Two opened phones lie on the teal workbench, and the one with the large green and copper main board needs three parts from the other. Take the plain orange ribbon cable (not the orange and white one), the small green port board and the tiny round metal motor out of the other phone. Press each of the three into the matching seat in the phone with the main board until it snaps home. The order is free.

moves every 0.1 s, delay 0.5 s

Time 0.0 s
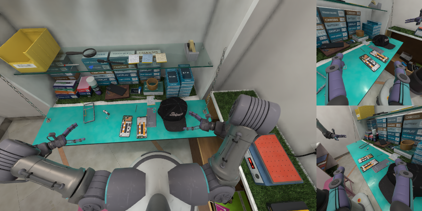C559 R540629305411526538542515589083t500450596i508549597m492549597e562565281 L405638294572526564567497426083t500550596i508451597m492451597e407583258

hold
L507504501498498502500t500496500i500504500m500504500
L518510503494495504500t500495500i500505500m500505500
L527515506490493506500t500495500i500505500m500505500
L533519507488492508500t500496500i500504500m500504500
L535521506488491509500t500496500i500505500m500505500
L535521506488491509500e517489515
L535520506487491509500t500497500i500504500m500504500
L535520507487491509500t500497500i500504500m500504500
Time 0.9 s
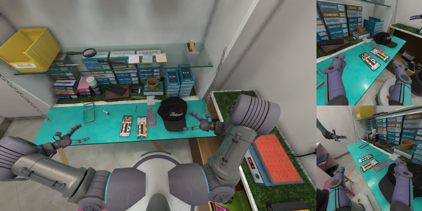C559 R540629305411526538542515589083t500450596i508549597m492549597e562565281 L414644296565538566573494432077t500545596i508456597m492456597e410579260

L535521507487491508500i500504500m500504500
L535521506487491508500t500497500i500504500m500504500e521503526
L534520507488491509500t500497500i500504500m500504500e533505534
L534521507488491509500t500497500i500504500m500504500
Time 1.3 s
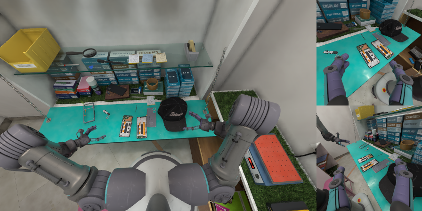C559 R540629305411526538542515589083t500450596i508549597m492549597e562566281 L428653299551556565582493443069t500541596i508461597m492461597e417574266

L535521507487491508500t500497500i500504500m500504500
L534521507487491508500t500497500i500505500m500505500
L529518506490492508500t500497500i500505500m500505500e561509519
L522513504493494506500t500497500i500505500m500505500e552507509
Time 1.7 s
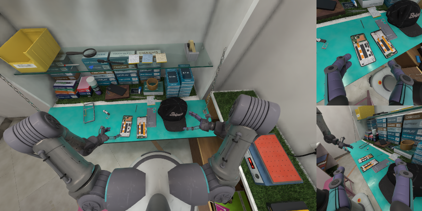C559 R540629305411526538542515589083t500450596i508549597m492549597e562566281 L443662302534574558589494456061t500538596i508465597m492465597e427575277

L513507502496496503500t500496500i500505500m500505500e532504503
Lt500496500i500505500m500505500e512501500
L500500501t500496500i500505500m500505500
Lt500496500i500505500m500505500
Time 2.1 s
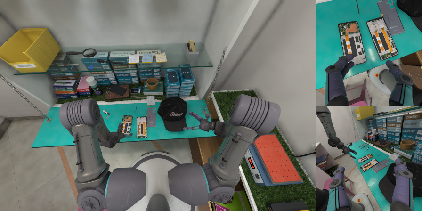C559 R540629305411526538542515589083t500450596i508549597m492549597e562565281 L459672304515588545595499469052t500534596i508471597m492471597e452579290

L500499500500500500500t500496500i500505500m500505500
Lt500496500i500505500m500505500
Lt500495500i500505500m500505500
Lt500495500i500505500m500505500
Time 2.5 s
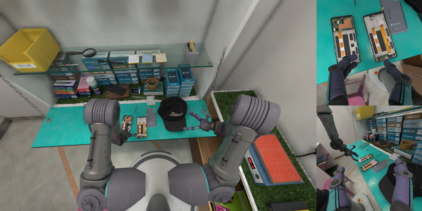C559 R540629305411526538542515589083t500450596i508549597m492549597e562565281 L461673305513589544596500471042t500530596i508476597m492476597e461580290

Lt500495500i500505500m500505500
Lt500495500i500506500m500506500
Lt500494500i500506500m500506500
L500500500t500494500i500506500m500506500
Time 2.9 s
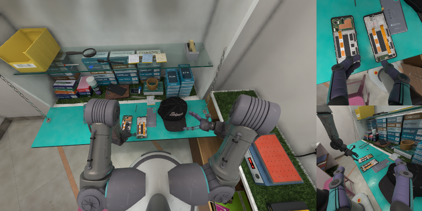C559 R540629305411526538542515589083t500450596i508549597m492549597e562565281 L461673305513589544596500471033t500525596i508481597m492481597e461580290

Lt500494500i500506500m500506500
Lt500494500
Lt500494500
Lt500494500
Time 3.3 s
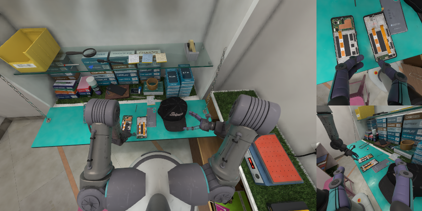C559 R540629305411526538542515589083t500450596i508549597m492549597e562565281 L461673305513589544596500471019t500518596i508488597m492488597e461580290

Lt500496499i500503499m500503499
Lt500499500i500500499m500500499
Lt500498500
Li500499500m500499500
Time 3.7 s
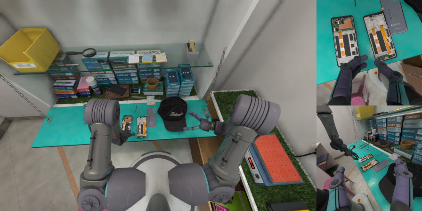C559 R540629305411526538542515589083t500450596i508549597m492549597e562565281 L461673305513589544596500471008t500512596i508493597m492493597e461580290

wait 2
L504502500497505502500
L508504500495510504500
L511505500494512506500
L512506500492513507500
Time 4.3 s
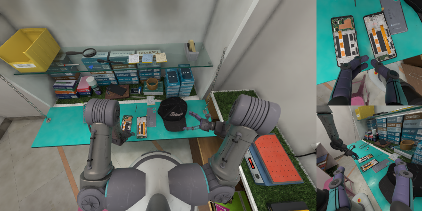C559 R540629305411526538542515589083t500450596i508549597m492549597e562565281 L461673305513589544596500471003t500507596i508493596m492493596e461580290

L513507500492514506500
L513507500492515506500
L512506500492515507500
L512506500492514507500
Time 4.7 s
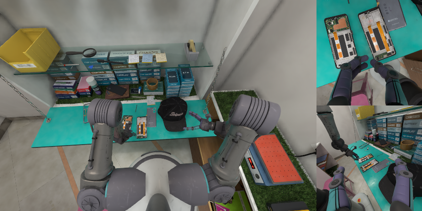C559 R540629305411526538542515589083t500450596i508549597m492549597e562565281 L464675305513592536591503460003t500507596i508493596m492493596e465580290

L513507500492514506500
L513507500492514506500
L513507500492514506500
L513507500492515506500
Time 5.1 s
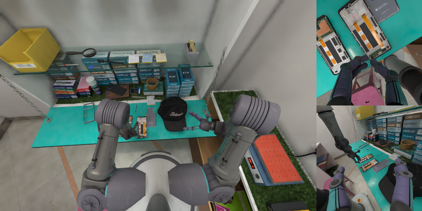C559 R540629305411526538542515589083t500450596i508549597m492549597e562565281 L470678305508598520578506438003t500507596i508493596m492493596e470581289

L513506500492515507500e494511507
L513506500493514507500e492513508
L510505501495510505500e495511506
L506503500496507503500e497508504
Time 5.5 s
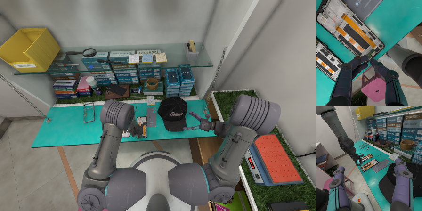C559 R540629305411526538542515589083t500450596i508549597m492549597e562565281 L475681305503600508564505423003t500507596i508493596m492493596e471584291

L503501500497504501500e498504502
hold
L500500499500500500500
hold
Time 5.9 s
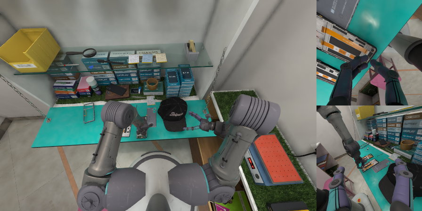C559 R540629305411526538542515589083t500450596i508549597m492549597e562565281 L481684305493600498547501412003t500507596i508493596m492493596e469589293

hold
L500505500
L500510500e500509503
L500511500e500509503
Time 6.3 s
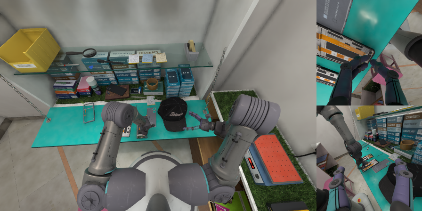C559 R540629305411526538542515589083t500450596i508549597m492549597e562566281 L481685305492600496544500410003t500507596i508493596m492493596e469590294

L500509499e499509503
L500506499e500506502
L500503500501500500500e500504501
L500502500e501502500
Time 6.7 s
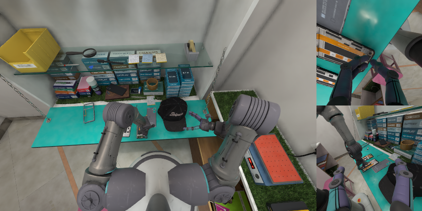C559 R540629305411526538542515589083t500450596i508549597m492549597e562565281 L481687305492600496544500410003t500507596i508493596m492493596e469592295

hold
L500500500
hold
hold
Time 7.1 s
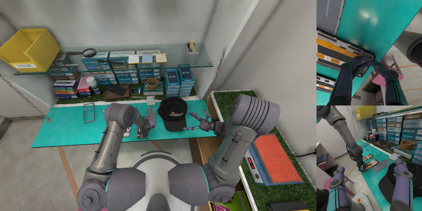C559 R540629305411526538542515589083t500450596i508549597m492549597e562566281 L481690304492600496544500410003t500507596i508493596m492493596e469595295

L500501499
hold
hold
Lt500501500
hold
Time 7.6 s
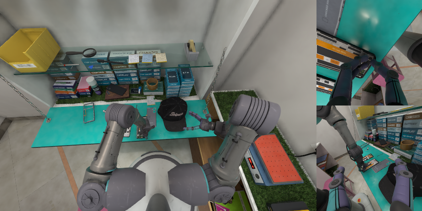C559 R540629305411526538542515589083t500450596i508549597m492549597e562565281 L481690304492600497544500410003t500507596i508493596m492493596e469595295

Lt500502500
hold
L500501500
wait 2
Lt500500501i500501500m500501500
L500502500t500497500i500504500m500504500
hold
Lt500497501i500504500m500504500
L500502500t500500501i500501500m500501500
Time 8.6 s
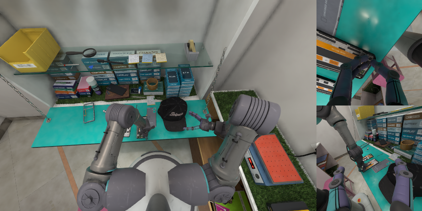C559 R540629305411526538542515589083t500450596i508549597m492549597e562565281 L481691304492600497544500410002t500507595i508494596m492494596e469596295

Lt500499499i500502499m500501499
Lt500499499
hold
hold
hold
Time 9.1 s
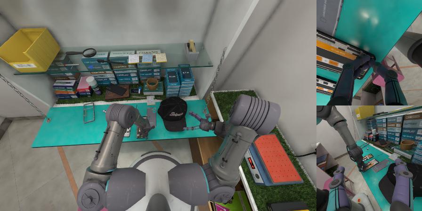C559 R540629305411526538542515589083t500450596i508549597m492549597e562565281 L481691305492600497544500410000t500504596i508496597m492497597e469596296

L499503500
hold
hold
L500502500
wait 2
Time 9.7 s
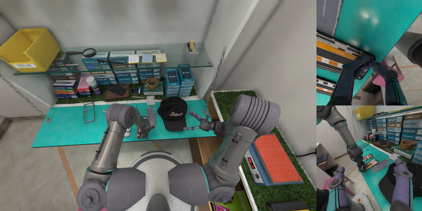C559 R540629305411526538542515589083t500450596i508549597m492549597e562565281 L481691305492600497544500410000t500505595i508496596m492497596e469596296

L499501500503500494500
L498501499506501488500
L497501498507500486500
L497500498506500487500
L498499499504500492500i500502499e509499497
hold
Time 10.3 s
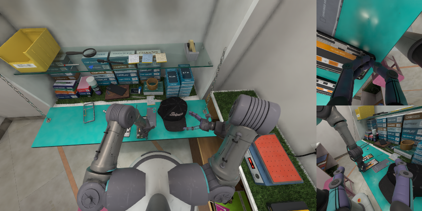C559 R540629305411526538542515589083t500450596i508549597m492549597e562565281 L481691304496600498544500410000t500505595i508496596m492497596e469595295

hold
hold
Li500501499m500499500
Lt500502500i500498500m500497501
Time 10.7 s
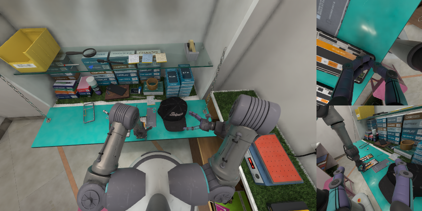C559 R540629305411526538542515589083t500450596i508549597m492549597e562565281 L481691304513599507543500410000t500504595i508496597m492498595e474593293

Lt500505501i500495500m500494501
Lt500506501i500495501m500493501
Lt500506501m500493501
L500500500t500506501m500494501
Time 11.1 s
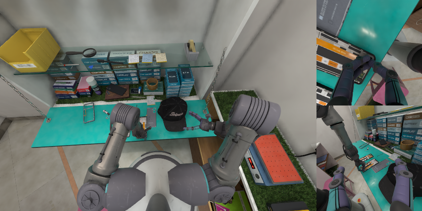C559 R540629305411526538542515589083t500450596i508549597m492549597e562565281 L481691304513599507543501410000t500504595i508496596m492498595e474593293

L501498500499500502500t500506502i500499500m500494502
L501496500497500505500t500506502m500494502
L501494501495500509500t500502501m500495502
L502492502494500512500t500499500m500500501
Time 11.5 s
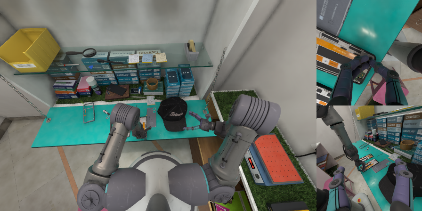C559 R540629305411526538542515589083t500450596i508549597m492549597e562565281 L481691304513599507543501410002t500507595i508492597m492494595e474593293

L502492501495500511500m500502500
L501494500496500508500t500498499m500503499
L501497500497500505500
L500499500
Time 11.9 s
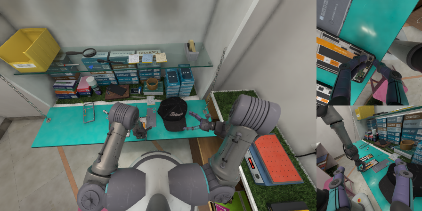C559 R540629305411526538542515589083t500450596i508549597m492549597e562565281 L481689304508600504543500410012t500513597i508491597m492488597e470592294

hold
hold
hold
Lt500506503i500494502m500495502
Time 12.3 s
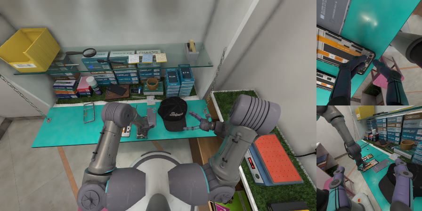C559 R540629305411526538542515589083t500450596i508549597m492549597e562565281 L481687304493600496543500410009t500511596i508491597m492490597e467592295

Lt500518505i500481504m500482504
Lt500529503i500469502m500471502
Lt500532498i500467498m500468498
Lt500524495i500476496m500475496
Lt500514496
hold
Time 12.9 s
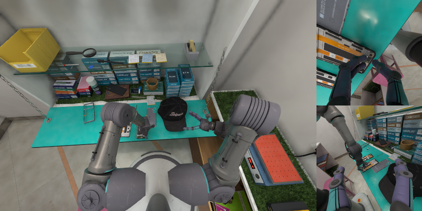C559 R540629305411526538542515589083t500450596i508549597m492549597e562565281 L481687304492600496543500410014t500513597i508488598m492488598e467592295

hold
Lt500499500i500501500m500501500
Lt500495500i500505500m500505500
Lt500491499i500508499m500509499
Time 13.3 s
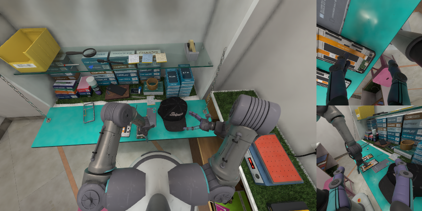C559 R540629305411526538542515589083t500450596i508549597m492549597e562565281 L481687304492600496543500410080t500546597i508454598m492455598e467592295

Lt500489495i500510495m500511495
Lt500489492i500510491m500511491
Lt500491491i500511490m500511490
Lt500492491i500510491m500509491
Lt500491494i500510495m500509495
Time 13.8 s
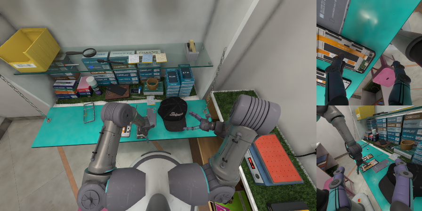C559 R540629305411526538542515589083t500450596i508549597m492549597e562565281 L481687304492600496543500410077t500545596i508456597m492456597e467592295

Lt500491497i500510498m500510498
Lt500491499i500510499m500511499
Lt500491500i500511500m500512500
Lt500490500i500512500m500512500
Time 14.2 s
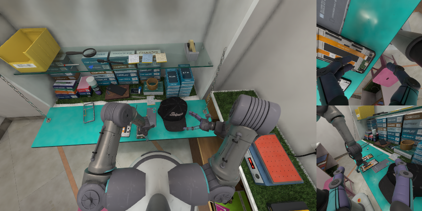C559 R540629305411526538542515589083t500450596i508549597m492549597e562565281 L481687304492600496543500410047t500531586i508472586m492472586e467592295

Lt500492500i500505500m500505500
Lt500494500i500505500m500505500
Lt500494500
Lt500503499i500504499m500504499
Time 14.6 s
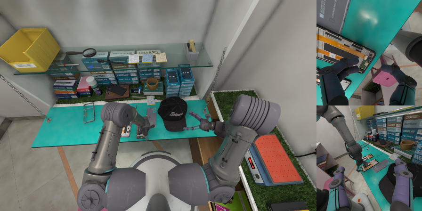C559 R540629305411526538542515589083t500450596i508549597m492549597e562565281 L481687304492600496543500410028t500521584i508482585m492483585e467592295

Lt500502500i500502500m500501500
Lt500499500
Lt500498499i500501499m500501499
Lt500494497i500504498m500504498
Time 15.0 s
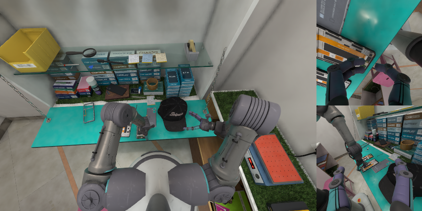C559 R540629305411526538542515589083t500450596i508549597m492549597e562565281 L481687304492600496543500410012t500513584i508489585m492490585e467592295

Lt500497500i500499500m500499500
Li500499501
Li500498501m500498501
hold
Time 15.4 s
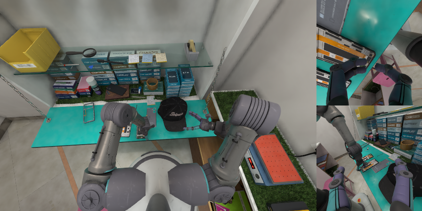C559 R540629305411526538542515589083t500450596i508549597m492549597e562565281 L481687304492600496543500410010t500513584i508491585m492491585e467592295

hold
hold
hold
hold
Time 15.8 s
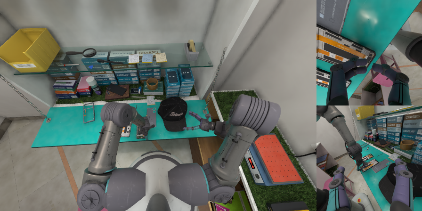C559 R540629305411526538542515589083t500450596i508549597m492549597e562565281 L481687304492600496543500410008t500510584i508491585m492491585e467592295

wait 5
L500501500
L500503500
L500504499499500499500
L500504499
L499504500499500500500
L499504500
L500504500499500500500
L500504500
